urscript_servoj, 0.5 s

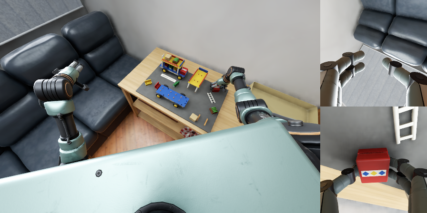R joints 28 36 46 34 -66 -101, 554 -579 799, 25 -6 -97, 25 97 0, 43, tips 0 -30 144, 12 30 146, -12 30 146. L joints 10 14 130 -1 -76 -44, 592 311 1131, 89 17 -43, -37 82 -44, 31, tips 0 24 145, 12 -24 147, -12 -23 146. Torso joints 770. Base. Camera 116 -14 1512, 45 -9 -89, -21 -98 0
servoj([0.4905, 0.6203, 0.8013, 0.5963, -1.1523, -1.7577]) # right
rq_move(168) # right
set_thumb([0.000, -0.030, 0.144]) # right
set_index([0.012, 0.030, 0.146]) # right
set_middle([-0.012, 0.030, 0.146]) # right
servoj([0.1706, 0.2506, 2.2619, -0.0215, -1.3282, -0.7704]) # left
rq_move(193) # left
set_thumb([0.000, 0.024, 0.145]) # left
set_index([0.012, -0.024, 0.147]) # left
set_middle([-0.012, -0.023, 0.146]) # left
set_torso([0.770])
set_base([0.000, 0.000, 0.0000])

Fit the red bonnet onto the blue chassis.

servoj([0.4208, 0.7323, 1.1030, 0.6810, -1.3612, -1.6204]) # right
rq_move(198) # right
set_thumb([0.000, 0.008, 0.126]) # right
set_index([0.012, -0.002, 0.135]) # right
set_middle([-0.012, -0.001, 0.136]) # right
servoj([0.1701, 0.2518, 2.2619, -0.0208, -1.3278, -0.7694]) # left
rq_move(194) # left
set_thumb([0.000, 0.024, 0.146]) # left
set_index([0.012, -0.024, 0.148]) # left
set_base([0.000, 0.000, 0.0002])
